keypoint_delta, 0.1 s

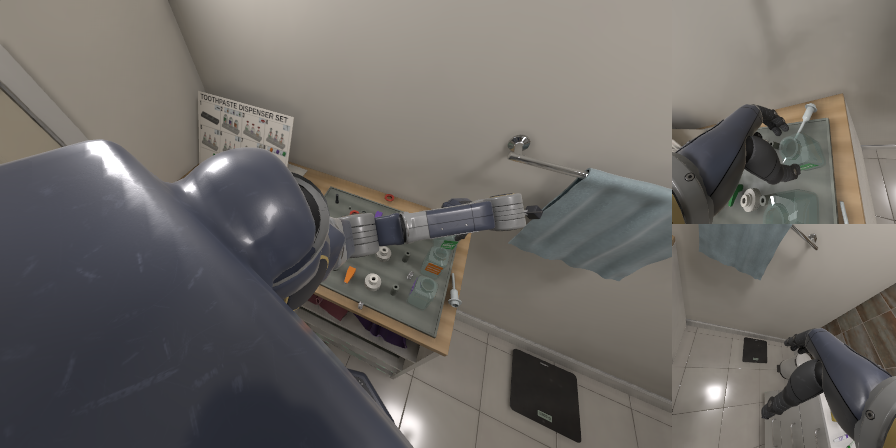R 512 430 -178, 0 100 0, 80 0 60, 96, tips 15 -12 123, 21 106 124, 4 106 125, -13 107 122, -28 104 102. L 347 597 430, 0 100 0, 3 0 -100, 56, tips 15 -11 125, 23 -82 126, 6 -83 125, -10 -40 66, -21 -39 60. Base. Head 58 53. Camera 720, 0 80 59, 100 0 0

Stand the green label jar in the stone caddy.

R500500500 L500505499500499501500499501t500500500i500500500m500500500r500500500l501500499 B500500500 E500500
